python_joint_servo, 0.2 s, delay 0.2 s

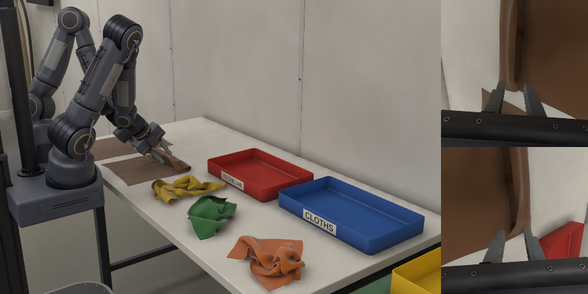R joints -16 31 5 140 -124 38 45, 407 -120 866, 61 0 -80, 80 1 61, 30. L joints -39 38 -4 133 -111 36 48, 407 49 864, 60 1 -80, -80 0 -60, 30. Torso joints 481. Base. Camera -380 -1702 1504, 51 79 -33, 84 -55 -2
right.servo_j([-0.287, 0.540, 0.089, 2.438, -2.171, 0.656, 0.778])
right.gripper.move(0.030)
left.servo_j([-0.677, 0.670, -0.074, 2.319, -1.938, 0.623, 0.832])
left.gripper.move(0.030)
torso.move(0.481)
base.move(0.000, 0.000, 0.000)

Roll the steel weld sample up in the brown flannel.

right.servo_j([-0.369, 0.438, 0.036, 2.249, -1.292, 0.504, -0.075])
right.gripper.move(0.065)
left.servo_j([-0.577, 0.505, -0.068, 2.204, -1.214, 0.511, -0.015])
